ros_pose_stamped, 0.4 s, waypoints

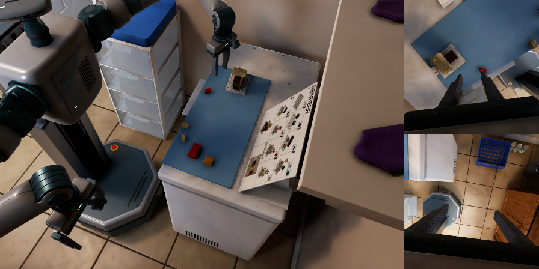R 393 -407 1083, 0 0 -100, 0 -100 0, 128. L 531 392 998, 1 1 -100, -46 -89 -1, 50. Base. Camera 768 -540 1927, -17 52 -84, 94 34 1
right_pose: {position: {x: 0.3931, y: -0.4073, z: 1.0830}, orientation: {x: -1.000, y: 0.000, z: 0.001, w: 0.000}}
right_gripper: {position: 0.1280}
left_pose: {position: {x: 0.5312, y: 0.3918, z: 0.9978}, orientation: {x: -0.971, y: 0.238, z: -0.003, w: 0.004}}
left_gripper: {position: 0.0503}
base: {forward: 0.0000, left: 0.0000, turn_left: 0.000}

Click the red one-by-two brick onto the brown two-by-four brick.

right_pose: {position: {x: 0.3934, y: -0.4072, z: 1.0828}, orientation: {x: -1.000, y: 0.000, z: 0.001, w: 0.000}}
left_pose: {position: {x: 0.4889, y: 0.3605, z: 0.9120}, orientation: {x: -0.888, y: 0.461, z: -0.002, w: 0.000}}
